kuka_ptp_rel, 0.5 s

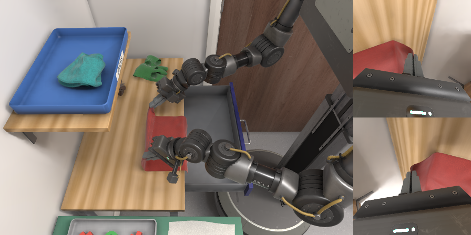R joints 10 0 -27 88 9 -47 -85, 599 -81 868, 74 19 -64, -62 -15 -77, 2. L joints 11 12 -28 91 -1 -47 -70, 599 145 868, 74 -19 -64, 62 -16 77, 2. Torso joints 881. Base. Camera 477 516 1557, 3 -61 -79, -100 -2 -2

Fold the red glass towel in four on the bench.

R: PTP_REL {A1 -7.61, A2 1.72, A3 -2.81, A4 6.02, A5 4.91, A6 4.58, A7 -2.86}
R: GRIP(0.0)
L: PTP_REL {A1 -7.22, A2 2.06, A3 -3.51, A4 5.95, A5 8.63, A6 3.55, A7 -3.95}
L: GRIP(0.1)
